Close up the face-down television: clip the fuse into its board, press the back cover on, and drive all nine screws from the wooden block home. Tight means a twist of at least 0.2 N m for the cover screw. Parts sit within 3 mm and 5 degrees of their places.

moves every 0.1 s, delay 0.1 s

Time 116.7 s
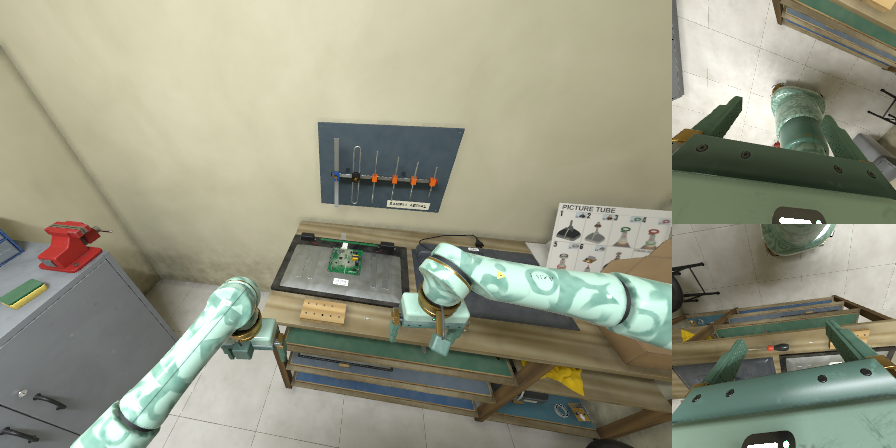C539 R544631310500600501400500504110e609566278 L454651310501600500600499496110e414613251 E502539

hold
L500499501500501500500
L501497503501504500500
L502493508502508501500e496495511
L502487513502514502500e492490519
L502483518502520502500e490486525
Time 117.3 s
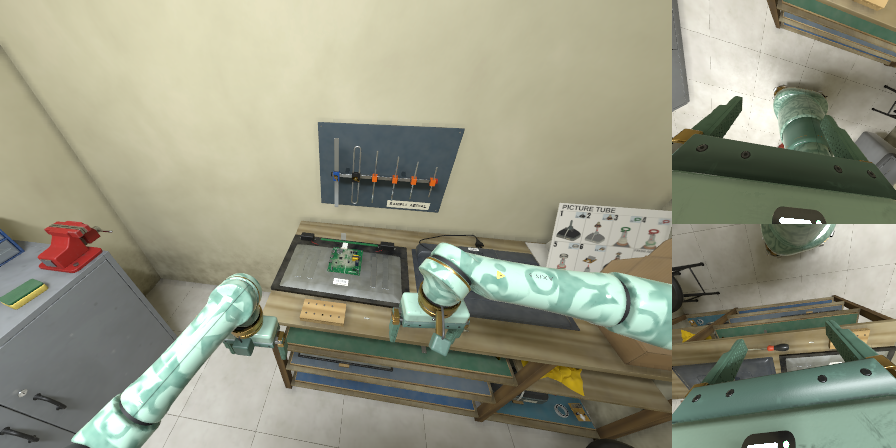C539 R544631310500600501400500504110e609566279 L454648313499600502599501484110e413611255 E502539

L500479522503524503500e488481530
L497475525503528505500e486475534
R500499499 L493471526502531508500e484469536
L488469526501533509500e482463537
L482467526500533511500e480458535
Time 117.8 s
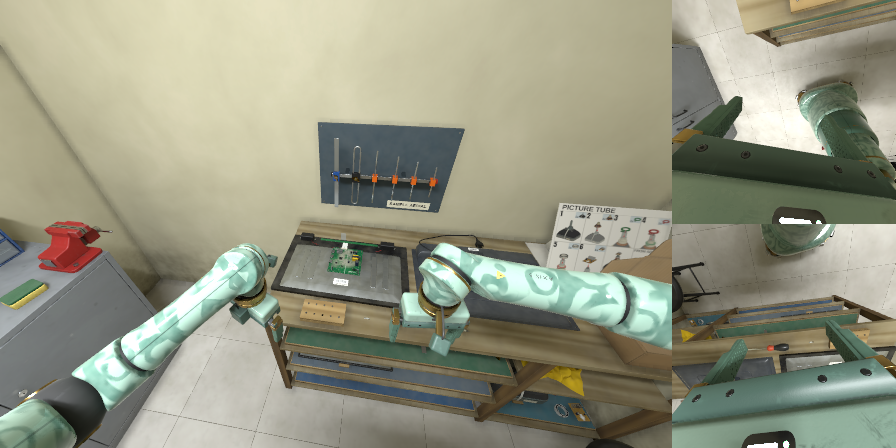C539 R544631310500600501400500504110e609566278 L452635326491599509577513437110e405597273 E502539

L476464525498532512500e479454532
L469461524496531513500e479449528
L464460520495528513500e478447521
L460459517493525513500e479447515
L456459513492522512500e479448509
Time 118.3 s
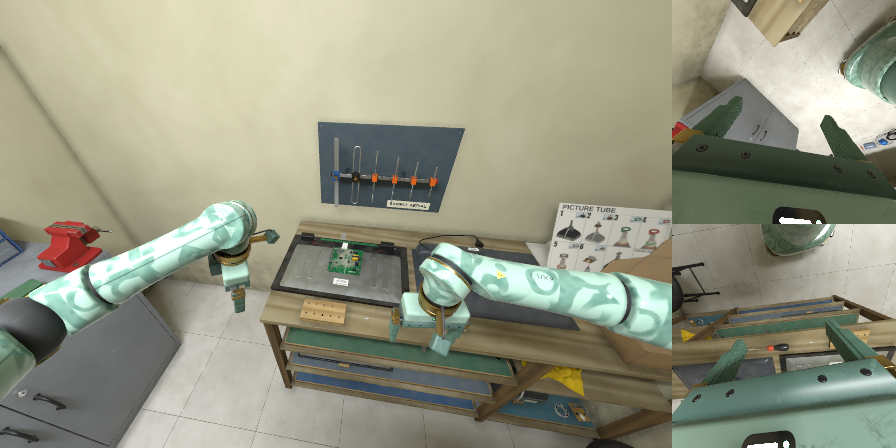C539 R544631310500600501400500504110e609566278 L436616338473596511530519406110e394571285 E502539

L456459510491519510500e480450503
L458462506491516508500e482455498
L461464502492513507500e484460495
L465468499493510505500e485467492
L470474497493508503500e488473492
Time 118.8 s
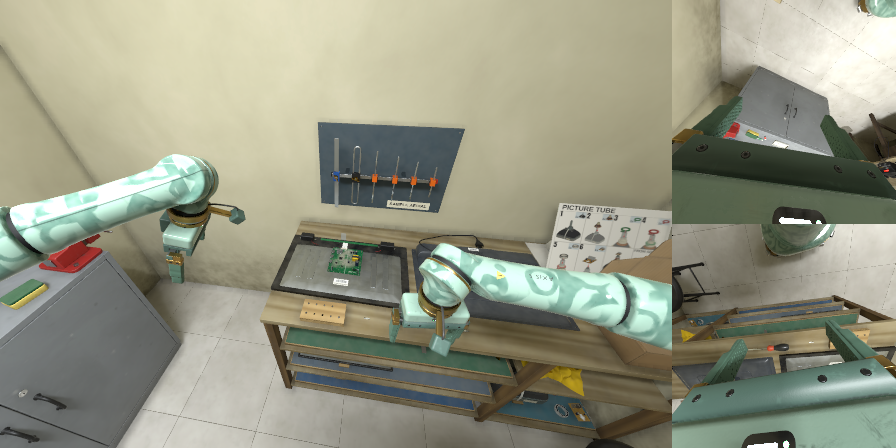C539 R544631310500600501400500504110e609566278 L414597340463592507500507400110e385549284 E502539

L475479497494506502500e491478493
L482484497496504501500e493484493
L489489498497503500500e497489497
L495494498
hold
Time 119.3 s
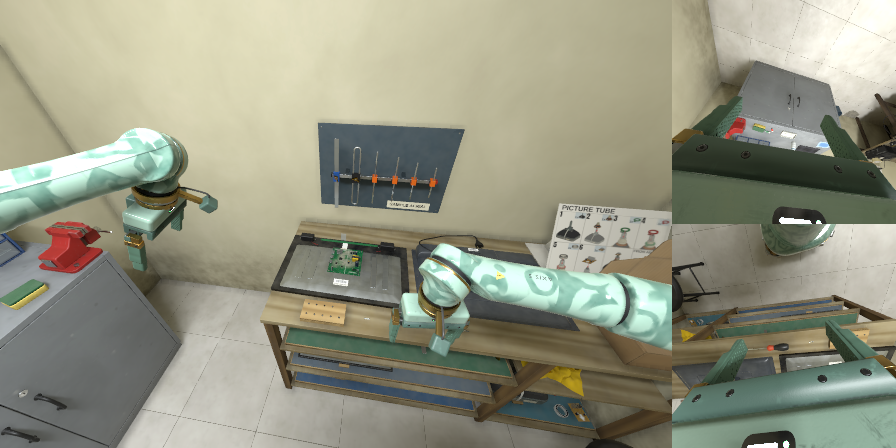C539 R544631310500600501400500504110e609566279 L406589339462592502493500400110e381541281 E502539

hold
hold
hold
R499493506500522500460
R498487513499544501460
R497484517499554501460 L500500500
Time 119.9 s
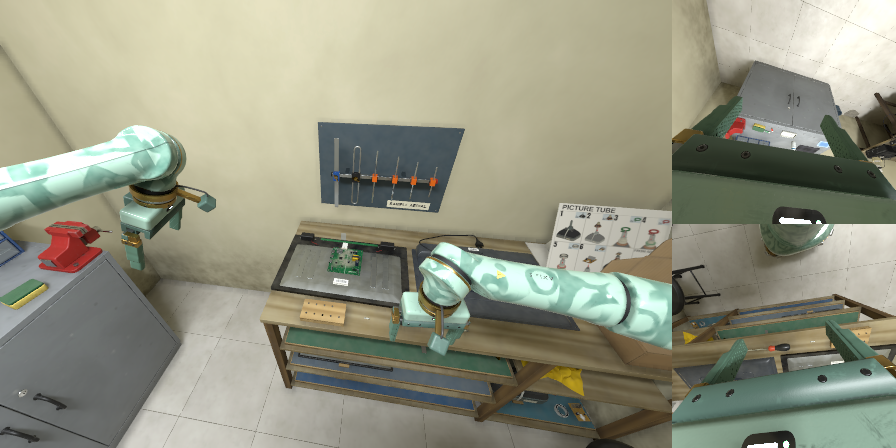C539 R544629312500600501403500524090e608566279 L406589339462592503493500400110e381541281 E502539

R497485516499553501460e492508503
R497485516500554501465e492509503
R497485516500554501500
R497484517499554501500e492499506
R497484517499554501500e493494508
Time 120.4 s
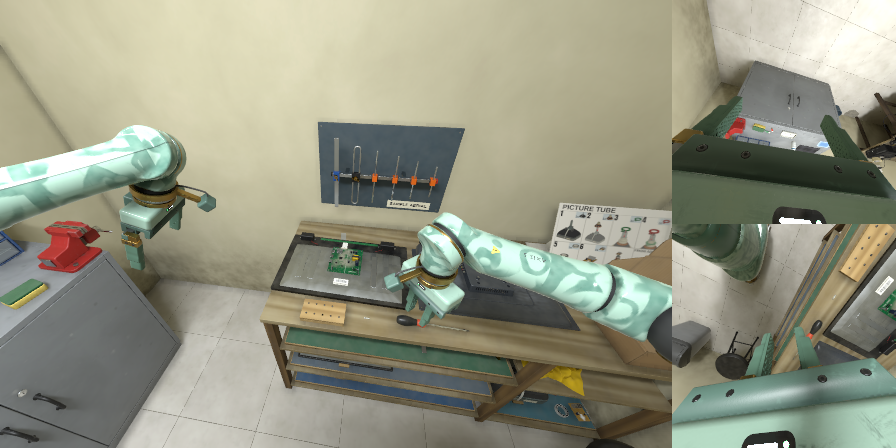C539 R542621321498600500466499594031e604569281 L406589339462592503493500400110e381541281 E502539

R497484517499555501500e493493508
R497485516498554501500e493493508
R497484517498554501500e491492509
R497485516497554501500e492492508
R498484516497554501500e492491508
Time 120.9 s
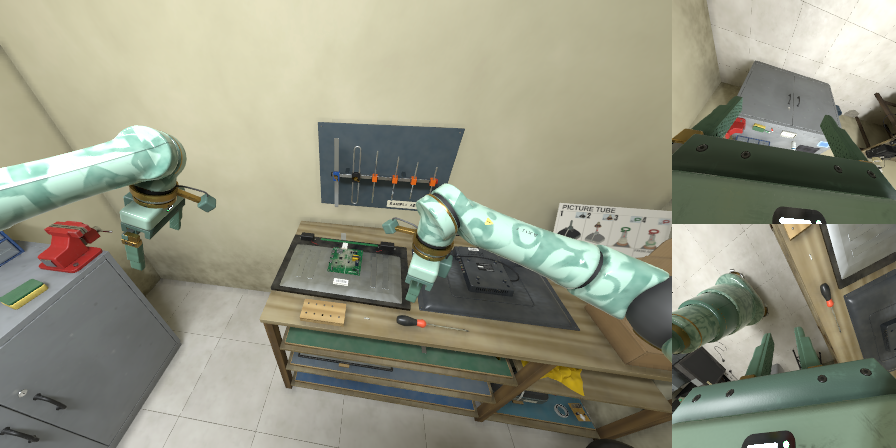C539 R540613330496600500559503581031e600565285 L406589339462592503493500400110e381541281 E502539

R497484516498555501500e492492508
R497485516498554501500e492491508
R497484516497554501500e491492508
R497484516497554501500e490491508
R497484516496554501500e489492508
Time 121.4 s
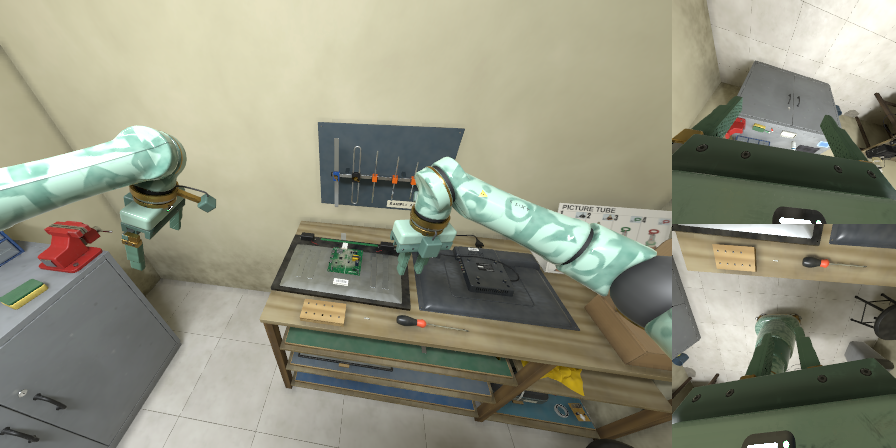C539 R539605338493600500600507495031e595560290 L406589339462592503493500400110e381541281 E502539

R497484516496553501500e489490508
R498485516495554501500e489489508
R498484517495555501500e488489508
R497484516496554501500e488489508
R497484516496554501500e488490507
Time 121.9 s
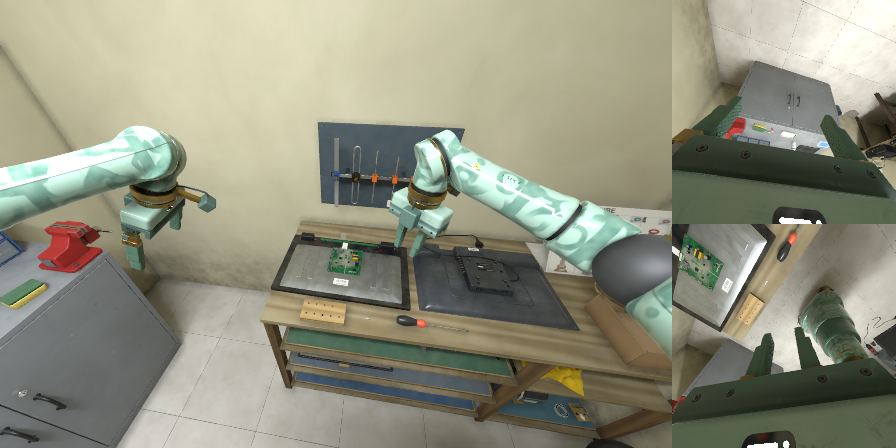C539 R537597347491600499551504414031e589555294 L406589339462592503493500400110e381541281 E502539

R497485515496551501500e489489506
R499490510497532501500e493491504
R499497503499512500500
hold
hold
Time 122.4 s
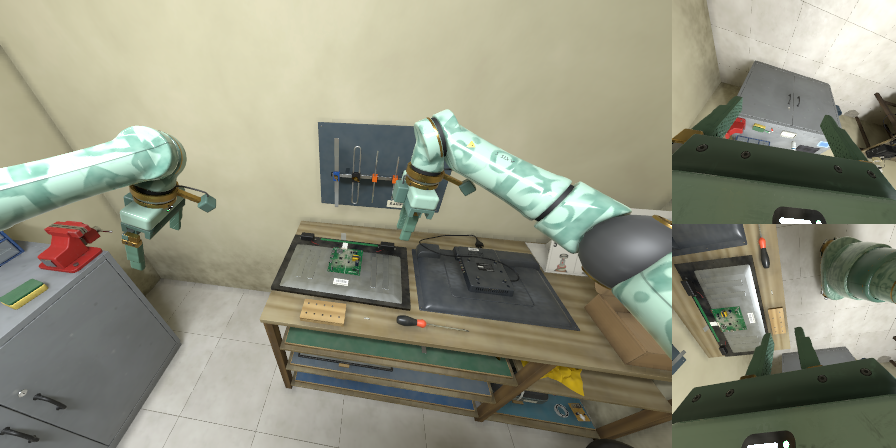C539 R536592352490600500495500400031e586552295 L406589339462592503493500400110e381541281 E502539

hold
hold
R501500500 L500501500
R501504500e501502500 L500504499e500503501
R500509499e502506501 L500508499e500506501
R500514499e503511502 L500513500e499511501
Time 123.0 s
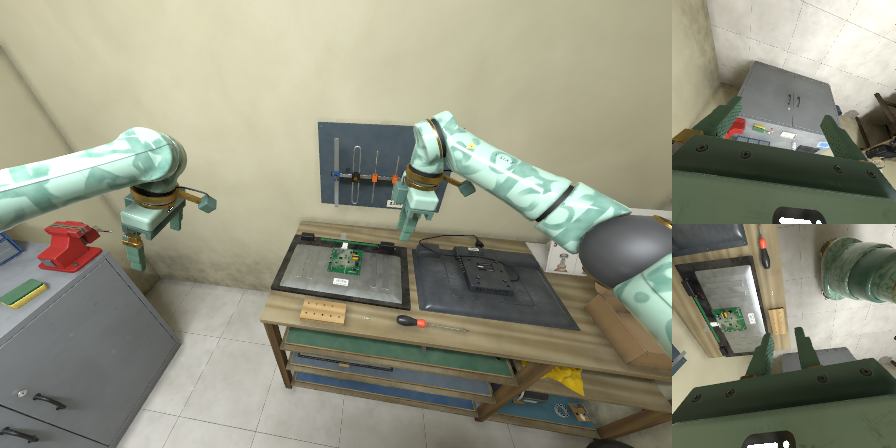C539 R537593352490600501496500400031e586552295 L406590339462592503493500400110e381541281 E502539

R500517500e503515502 L500518500e499516502
R500522500e503519502 L500522500e499520502
R500525500e503521502 L500525500e499521502
R500527499e503523502 L500527499e499522502
R500523499e503521502 L500523499e499521502
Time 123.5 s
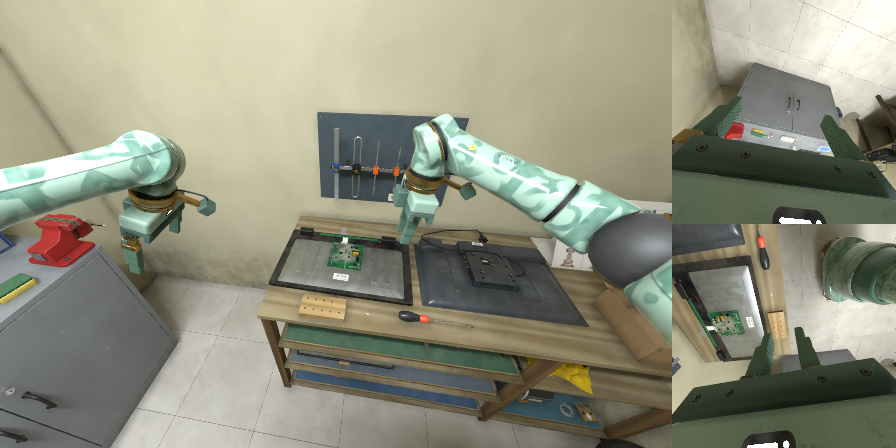C539 R536594350490600501496500400031e588551294 L406591337461592503493500400110e381540280 E502539

R500520499e503519503 L500520500e499519502
R500519500e503519503 L500519500e499519502
R500520500e502520503 L500520499e499520502
R500519500e502519503 L500519499e499518502
R500518499e503518503 L500518499e499517503
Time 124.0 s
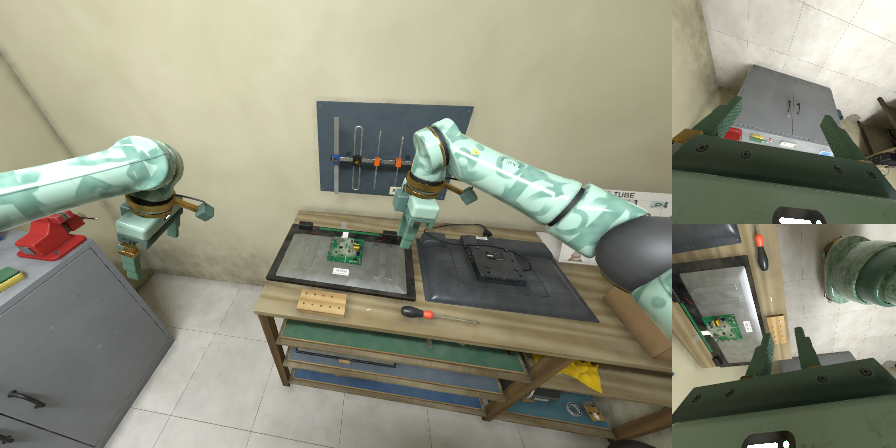C539 R536595348490600501496500400031e589551293 L406592335461592503493500400110e380540278 E502539

R500519499499500500500e503519503 L500519499e499519503
R500519500e503519504 L500519500e499520503
R500522500e504522504 L500522500e499521503
R500523500e505523504 L500523500e498522503
R500523499e505524504 L500523499e498523503
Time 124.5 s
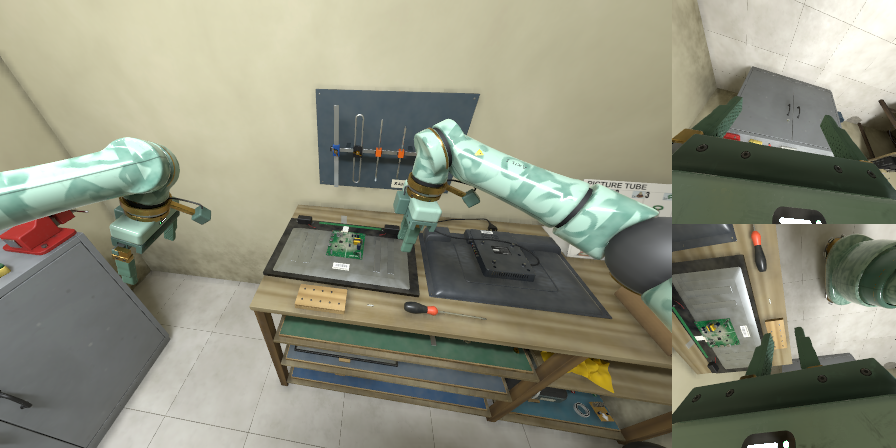C539 R536594344490600500496499400031e591550292 L406591332462592503493500400110e378539276 E502539

R500523499e505524504 L500522499e498523504
R500524499e505525504 L500524500e498523504
R500524499e505524504 L500524500e498523504
R500522500e505523504 L500522499e498523504
R500522500e504523505 L500522499e498522504
